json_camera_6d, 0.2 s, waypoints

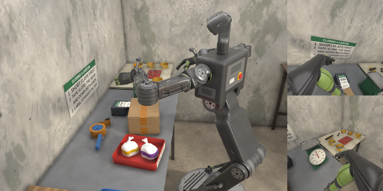R 297 -198 1914, -53 83 18, -33 -40 85, 96, tips 15 -12 123, 24 106 124, 6 107 126, -10 40 66, -21 39 60. L -108 -102 1542, 8 18 98, 99 8 -10, 96, tips 15 13 123, 22 -106 124, 4 -106 125, -13 -107 122, -28 -105 102. Base. Camera 959, -5 -89 -45
{"right": {"position": [0.297, -0.198, 1.914], "rotation": [-0.778, -0.397, -0.488, -0.330, -0.403, 0.854], "gripper": 0.096, "thumb": [0.015, -0.012, 0.123], "index": [0.024, 0.106, 0.124], "middle": [0.006, 0.107, 0.126], "ring": [-0.010, 0.040, 0.066], "little": [-0.021, 0.039, 0.060]}, "left": {"position": [-0.108, -0.102, 1.542], "rotation": [0.099, -0.980, 0.174, 0.992, 0.083, -0.096], "gripper": 0.096, "thumb": [0.015, 0.013, 0.123], "index": [0.022, -0.106, 0.124], "middle": [0.004, -0.106, 0.125], "ring": [-0.013, -0.107, 0.122], "little": [-0.028, -0.105, 0.102]}, "base": [0.000, 0.000, 0.000]}

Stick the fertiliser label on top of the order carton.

{"right": {"position": [0.296, -0.198, 1.914], "rotation": [-0.777, -0.397, -0.488, -0.330, -0.402, 0.854], "gripper": 0.096, "thumb": [0.015, -0.012, 0.123], "index": [0.024, 0.106, 0.124], "middle": [0.006, 0.106, 0.126], "ring": [-0.010, 0.040, 0.066], "little": [-0.021, 0.039, 0.059]}, "left": {"position": [-0.109, -0.102, 1.542], "rotation": [0.097, -0.981, 0.167, 0.993, 0.084, -0.087], "gripper": 0.096, "thumb": [0.015, 0.013, 0.122], "index": [0.022, -0.106, 0.124], "middle": [0.004, -0.106, 0.126], "ring": [-0.013, -0.106, 0.121], "little": [-0.028, -0.105, 0.102]}, "base": [0.006, -0.058, 0.213]}
